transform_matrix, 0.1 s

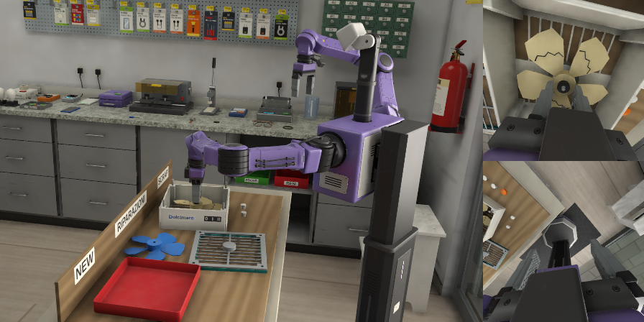R 408 -119 450, 0 0 -100, 0 -100 0, 94. L 505 379 92, 0 0 -100, 64 -76 0, 36. Base. Camera -708 1564 787, 62 -73 -31, -75 -66 5
right matrix: 1.000 0.000 0.000 0.408 0.000 -1.000 -0.001 -0.119 0.000 0.001 -1.000 0.450; gripper: 0.094
left matrix: 0.765 0.644 -0.001 0.505 0.644 -0.765 -0.001 0.379 -0.002 0.000 -1.000 0.092; gripper: 0.036
base: 0.000 0.000 0.000

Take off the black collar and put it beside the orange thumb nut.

right matrix: 1.000 0.000 0.000 0.408 0.000 -1.000 0.000 -0.119 0.000 0.000 -1.000 0.450
left matrix: 0.765 0.644 0.001 0.505 0.644 -0.765 -0.001 0.379 0.000 0.001 -1.000 0.082
